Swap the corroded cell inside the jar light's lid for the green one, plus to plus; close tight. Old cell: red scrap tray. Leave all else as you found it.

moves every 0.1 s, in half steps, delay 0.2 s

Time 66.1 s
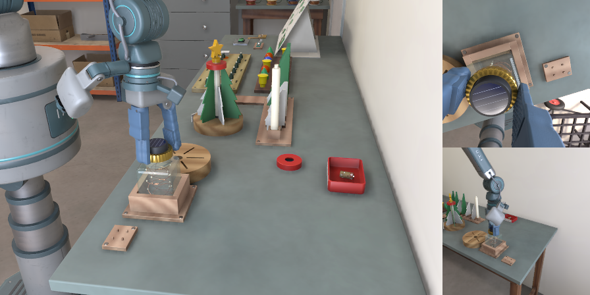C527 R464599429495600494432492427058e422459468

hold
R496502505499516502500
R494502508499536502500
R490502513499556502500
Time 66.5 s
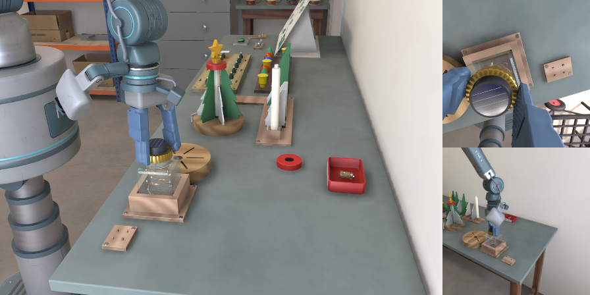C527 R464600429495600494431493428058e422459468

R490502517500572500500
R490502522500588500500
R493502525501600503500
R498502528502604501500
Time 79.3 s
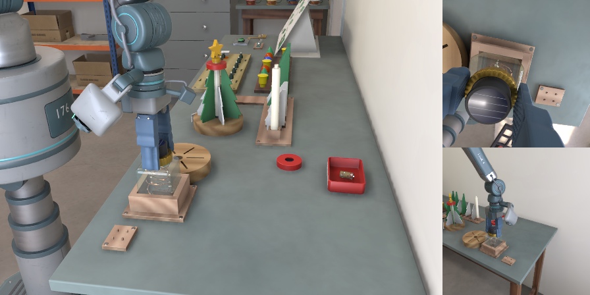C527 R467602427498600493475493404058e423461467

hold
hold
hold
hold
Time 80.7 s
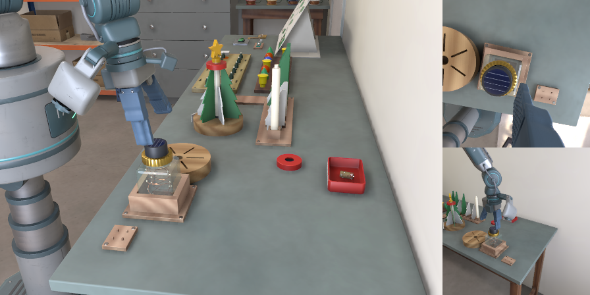C527 R466588428517599499475503403090e410450470

R485460513513498462500
R483458512513498458500
R483458514514498449500
R483462514516498446500
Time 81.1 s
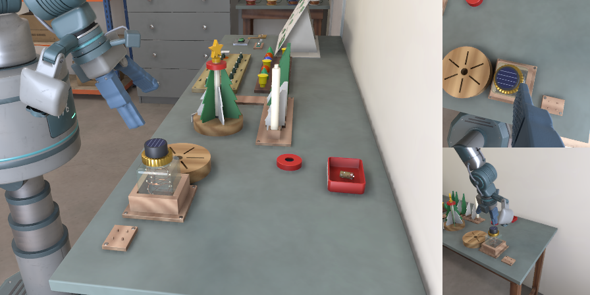C527 R462578430547588509479521404090e396444469

R486474511512498455500
R491486509508498468500
R497492507506500483500
hold
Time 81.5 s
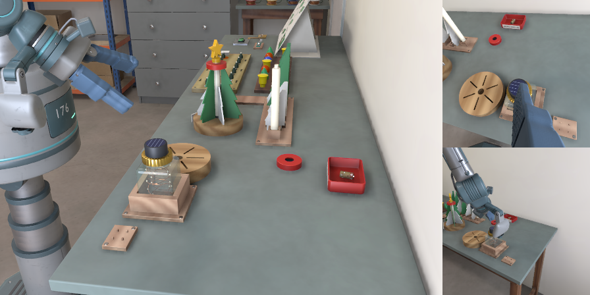C527 R459572432572568517489535407090e390445463

hold
hold
hold
hold
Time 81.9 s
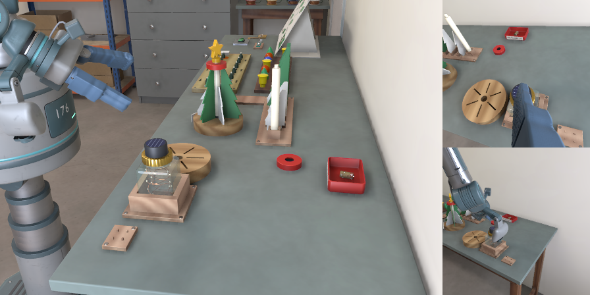C527 R459571432577562519492538408090e389447460

hold
hold
hold
hold
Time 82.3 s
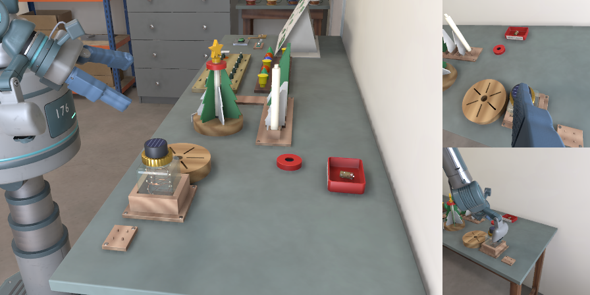C527 R459571432577562519492538408090e389447460

hold
hold
hold
hold
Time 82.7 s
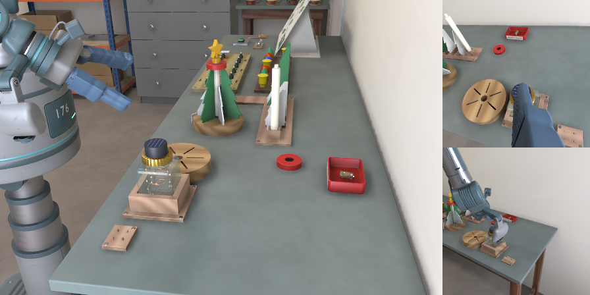C527 R459571432576562519492538408090e389447460

done
